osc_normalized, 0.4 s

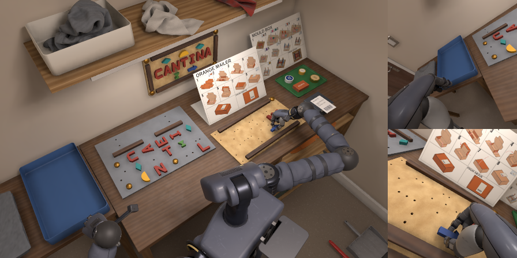R 250 -651 44, 3 16 -99, 98 -22 -1, 2, tips 16 35 124, 17 58 125, 6 45 63, -10 43 56, -22 42 51. L 360 300 253, 0 0 -100, -100 0 0, 96, tips 15 12 123, 21 -106 124, 4 -106 125, -13 -107 122, -28 -104 102. Base. Camera -139 368 1246, 45 -46 -76, -74 -67 -3

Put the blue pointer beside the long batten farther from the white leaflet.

[0.010, -0.011, -0.071, 0.000, 0.000, -0.008, 1.00, 0.000, 0.000, 0.000, 0.000, 0.000, 0.000, 0.000, 0.000, 0.000, 0.000, 0.000, 0.000, 0.000, 0.000, 0.000, 0.000, 0.000, 0.000, 0.000, 0.000, 0.000, -1.00, 0.000, 0.000, 0.000, 0.000, 0.000, 0.000, 0.000, 0.000, 0.000, 0.000, 0.000, 0.000, 0.000, 0.000, 0.000, 0.000, 0.000, 0.000]
